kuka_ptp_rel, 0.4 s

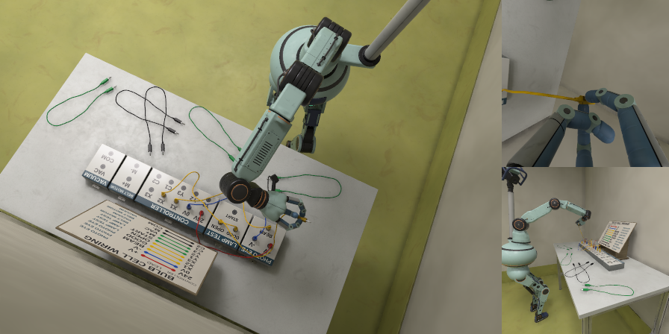R joints 26 46 59 60 93 -102, 608 -62 283, 15 86 -49, 35 42 84, 18, tips 0 28 100, 11 2 142, -11 3 143. Torso joints 269. Base. Camera 871 -331 1531, -31 8 -95, -9 99 11

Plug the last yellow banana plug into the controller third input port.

PTP_REL {A1 2.55, A2 -4.98, A3 4.77, A4 6.09, A5 -6.75, A6 10.84}
GRIP(2.8)
